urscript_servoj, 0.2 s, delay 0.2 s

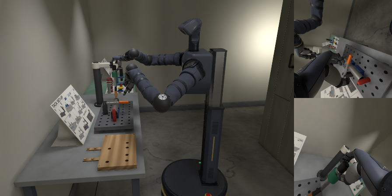R joints 84 22 -69 103 17 -113 79, 626 -126 1158, 42 -24 -88, 77 -42 48, 35, tips 13 22 123, 23 71 126, 3 72 126, -10 43 56, -22 42 50. L joints 59 53 -47 118 91 -68 -56, 494 135 1053, 49 -10 -87, 20 98 0, 50, tips 15 -14 124, 23 -79 126, 6 -79 125, -10 -40 66, -21 -39 59. Torso joints 706. Base. Camera 247 1463 1495, 8 -94 -34, -100 -7 -3
servoj([1.4585, 0.3914, -1.2108, 1.7963, 0.2932, -1.9805, 1.3709]) # right
rq_move(163) # right
set_thumb([0.013, 0.022, 0.123]) # right
set_index([0.023, 0.071, 0.126]) # right
set_middle([0.003, 0.072, 0.126]) # right
set_ring([-0.010, 0.043, 0.056]) # right
set_little([-0.022, 0.042, 0.050]) # right
servoj([1.0293, 0.9287, -0.8190, 2.0615, 1.5809, -1.1863, -0.9716]) # left
rq_move(121) # left
set_thumb([0.015, -0.014, 0.124]) # left
set_index([0.023, -0.079, 0.126]) # left
set_middle([0.006, -0.079, 0.125]) # left
set_ring([-0.010, -0.040, 0.066]) # left
set_little([-0.021, -0.039, 0.059]) # left
set_torso([0.706])
set_base([0.000, 0.000, 0.0000])

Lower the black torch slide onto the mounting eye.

servoj([1.4731, 0.3866, -1.2115, 1.8057, 0.3047, -1.9977, 1.3734]) # right
rq_move(114) # right
set_thumb([0.015, 0.010, 0.125]) # right
set_index([0.024, 0.084, 0.125]) # right
set_middle([0.006, 0.083, 0.125]) # right
set_ring([-0.010, 0.041, 0.063]) # right
set_little([-0.022, 0.039, 0.056]) # right
servoj([1.0202, 0.9314, -0.8211, 2.0640, 1.5759, -1.1786, -0.9756]) # left
rq_move(120) # left
set_little([-0.021, -0.039, 0.060]) # left
set_torso([0.710])
set_base([0.000, 0.000, 0.0001])
